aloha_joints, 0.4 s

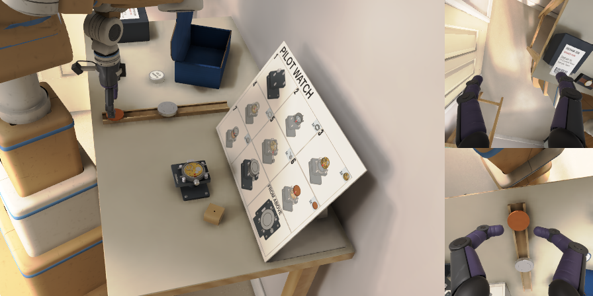R joints 75 0 -119 113 -69 -26 144, 201 -94 904, 1 0 -100, 53 85 0, 47, tips 0 -32 130, 0 32 131. L joints 109 44 -125 71 -74 20 -155, 445 450 1083, 0 0 -100, 0 -100 0, 126, tips 0 75 146, 0 -74 147. Torso joints 657. Base. Camera -158 -962 1693, 46 53 -71, 80 -59 8
[1.905, 0.770, -2.179, 1.231, -1.294, 0.345, -2.705, 1.00, 0.000, 0.075, 0.146, 0.000, -0.074, 0.147, 1.307, -0.004, -2.073, 1.971, -1.206, -0.447, 2.518, 0.37, 0.000, -0.032, 0.130, 0.000, 0.032, 0.131, 0.657, 0.000, 0.000, 0.000]

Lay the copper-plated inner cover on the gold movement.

[1.905, 0.770, -2.179, 1.231, -1.294, 0.345, -2.705, 1.00, 0.000, 0.075, 0.146, 0.000, -0.074, 0.147, 1.265, 0.001, -2.099, 1.913, -1.168, -0.473, 2.456, 0.38, 0.000, -0.032, 0.130, 0.000, 0.032, 0.131, 0.657, 0.000, 0.000, 0.000]
